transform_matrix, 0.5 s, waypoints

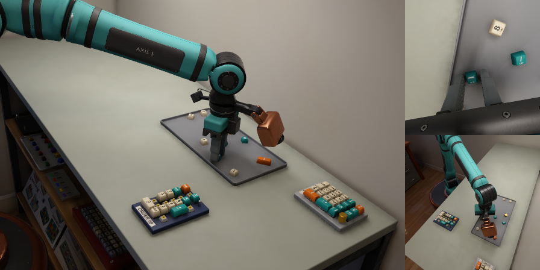R 698 -336 20, 0 0 -100, 83 56 0, 26. Camera 138 -1164 658, 45 73 -51, 87 -48 8
matrix: -0.559 0.829 0.002 0.698 0.829 0.559 -0.003 -0.336 -0.003 0.000 -1.000 0.020; gripper: 0.026

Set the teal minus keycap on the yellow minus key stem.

matrix: -0.559 0.829 0.002 0.698 0.829 0.559 -0.003 -0.337 -0.004 0.000 -1.000 0.018; gripper: 0.000
